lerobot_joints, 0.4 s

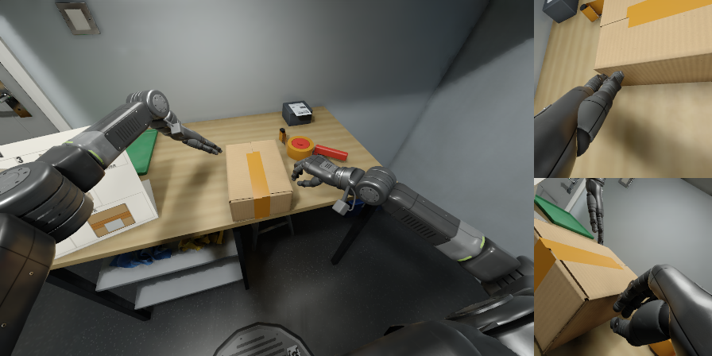R joints 4 59 -9 121 57 -31 3, 473 -253 98, 46 27 -85, 73 42 53, 6, tips 15 36 125, 21 57 125, 4 57 126, -12 57 122, -28 60 109. L joints 88 5 -82 33 95 -71 -36, 644 51 98, -11 21 -97, -46 86 23, 30, tips 55 -104 75, 27 -144 96, 4 -154 101, -18 -145 97, -40 -123 85. Torso joints 279. Base. Head -17 43. Camera 97 -28 550, 66 -21 -72, -30 -95 1
{"right_j1.pos": 4.2, "right_j2.pos": 58.8, "right_j3.pos": -9.0, "right_j4.pos": 121.5, "right_j5.pos": 56.7, "right_j6.pos": -31.0, "right_j7.pos": 2.8, "right_grip.pos": 6, "right_thumb_x.pos": 15.3, "right_thumb_y.pos": 36.3, "right_thumb_z.pos": 124.6, "right_index_x.pos": 20.8, "right_index_y.pos": 57.3, "right_index_z.pos": 125.3, "right_middle_x.pos": 4.3, "right_middle_y.pos": 57.0, "right_middle_z.pos": 125.6, "right_ring_x.pos": -12.4, "right_ring_y.pos": 57.4, "right_ring_z.pos": 121.7, "right_little_x.pos": -27.5, "right_little_y.pos": 59.8, "right_little_z.pos": 108.9, "left_j1.pos": 88.4, "left_j2.pos": 5.2, "left_j3.pos": -81.9, "left_j4.pos": 33.2, "left_j5.pos": 94.9, "left_j6.pos": -71.1, "left_j7.pos": -36.4, "left_grip.pos": 31, "left_thumb_x.pos": 55.5, "left_thumb_y.pos": -103.9, "left_thumb_z.pos": 74.5, "left_index_x.pos": 26.6, "left_index_y.pos": -143.5, "left_index_z.pos": 96.1, "left_middle_x.pos": 4.4, "left_middle_y.pos": -154.2, "left_middle_z.pos": 101.5, "left_ring_x.pos": -17.8, "left_ring_y.pos": -145.2, "left_ring_z.pos": 97.4, "left_little_x.pos": -39.6, "left_little_y.pos": -122.9, "left_little_z.pos": 85.2, "t1.pos": 279.2, "forward.pos": 0.0, "left.pos": 0.0, "turn_left.pos": 0.0, "pan.pos": -17.3, "tilt.pos": 43.4}

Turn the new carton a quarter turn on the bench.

{"right_j1.pos": 5.7, "right_j2.pos": 63.4, "right_j3.pos": -5.8, "right_j4.pos": 123.2, "right_j5.pos": 61.6, "right_j6.pos": -33.1, "right_j7.pos": 4.6, "right_grip.pos": 6, "right_thumb_x.pos": 15.1, "right_thumb_y.pos": 36.2, "right_thumb_z.pos": 124.6, "right_index_x.pos": 20.8, "right_index_y.pos": 56.5, "right_index_z.pos": 125.5, "right_middle_x.pos": 4.3, "right_middle_y.pos": 57.2, "right_middle_z.pos": 125.7, "right_ring_x.pos": -12.4, "right_ring_y.pos": 58.1, "right_ring_z.pos": 121.7, "right_little_x.pos": -27.4, "right_little_y.pos": 60.4, "right_little_z.pos": 108.9, "left_j1.pos": 92.0, "left_j2.pos": 14.9, "left_j3.pos": -84.8, "left_j4.pos": 51.5, "left_j5.pos": 96.5, "left_j6.pos": -72.4, "left_j7.pos": -26.4, "left_grip.pos": 31, "left_thumb_x.pos": 55.5, "left_thumb_y.pos": -104.3, "left_thumb_z.pos": 74.7, "left_index_x.pos": 26.7, "left_index_y.pos": -143.5, "left_index_z.pos": 96.9, "left_middle_x.pos": 4.7, "left_middle_y.pos": -153.7, "left_middle_z.pos": 102.3, "left_ring_x.pos": -17.8, "left_ring_y.pos": -144.5, "left_ring_z.pos": 98.0, "left_little_x.pos": -39.5, "left_little_y.pos": -122.9, "left_little_z.pos": 85.2, "t1.pos": 278.4, "forward.pos": 0.0, "left.pos": 0.0, "turn_left.pos": 0.0, "pan.pos": -17.2, "tilt.pos": 43.4}
